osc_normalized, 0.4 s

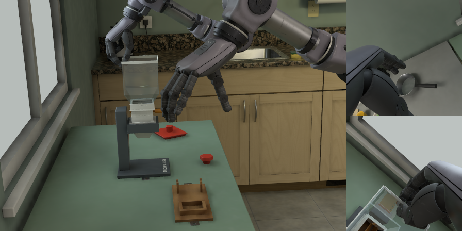R 594 -281 361, -13 4 -99, 98 -12 -14, 0, tips 15 42 123, 21 54 124, 5 53 124, -12 42 56, -28 40 51. L 592 425 389, 0 0 -100, -100 0 0, 96, tips 15 12 123, 26 -105 124, 5 -106 125, -16 -106 122, -40 -102 103. Base. Camera 903 1350 660, -26 -92 -28, -96 28 -4

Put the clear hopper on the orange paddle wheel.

[0.001, -0.003, -0.015, 0.000, 0.000, 0.000, 1.00, -0.023, -0.141, 0.090, 0.003, 0.071, 0.033, 0.000, 0.068, 0.049, 0.000, 0.000, 0.000, 0.000, 0.000, 0.000, 0.000, 0.000, 0.000, 0.000, 0.000, 0.000, -1.00, 0.000, 0.000, 0.000, 0.000, 0.000, 0.000, 0.000, 0.000, 0.000, 0.000, 0.000, 0.000, 0.000, 0.000, 0.000, 0.000, 0.000, 0.000]
